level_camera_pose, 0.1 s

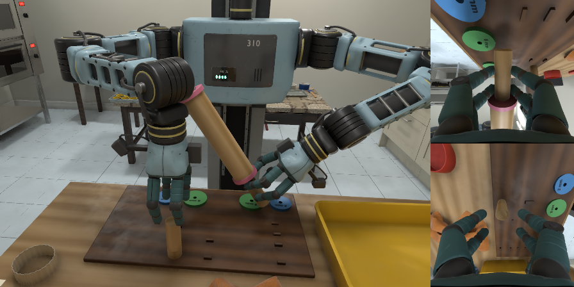R -74 328 414, 0 100 0, 7 0 100, 49, tips 19 -33 131, 19 33 131, -19 33 131, -19 -33 131. L 90 364 530, -75 66 6, -8 0 -100, 20, tips 19 19 131, 19 -17 131, -19 -17 131, -19 19 131. Base. Camera 457, 0 44 90, 100 -1 0
R482582354500600500507500600049t500500500i500500500m500500500r500500500 L523591383425566506492500400020t500500500i500500500m500500500r500500500 B500500500

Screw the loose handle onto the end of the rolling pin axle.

R481583354500600500507500600043t500506500i500494500m500494500r500506500 L523591383424565506492500400005t500474489i500542470m500543469r500456466
